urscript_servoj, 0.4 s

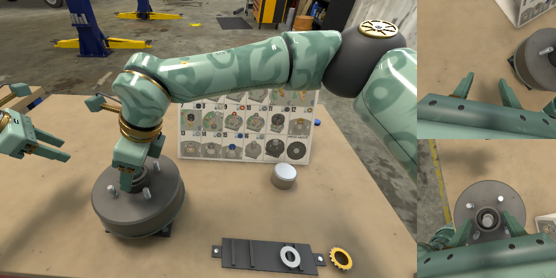R joints 114 10 -99 96 -102 72 -9, 473 86 971, 10 34 -94, 96 -27 0, 69. L joints 96 58 -83 89 -99 78 -56, 593 274 955, 25 -44 -86, -88 -47 -1, 56. Torso joints 258. Base. Head -12 42. Camera 182 -17 1299, 73 -15 -67, -21 -98 0
servoj([1.9894, 0.1692, -1.7341, 1.6710, -1.7821, 1.2637, -0.1556]) # right
rq_move(95) # right
servoj([1.6800, 1.0072, -1.4564, 1.5562, -1.7257, 1.3633, -0.9766]) # left
rq_move(126) # left
set_torso([0.258])
set_base([0.000, 0.000, 0.0000])
set_head([-0.2083, 0.7348])

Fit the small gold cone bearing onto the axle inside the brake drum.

servoj([2.0180, 0.3651, -1.7033, 1.8800, -1.7432, 1.2707, -0.2475]) # right
servoj([1.6820, 1.0076, -1.4560, 1.5573, -1.7263, 1.3648, -0.9758]) # left
set_base([0.000, 0.000, 0.0002])
set_head([-0.2066, 0.7347])
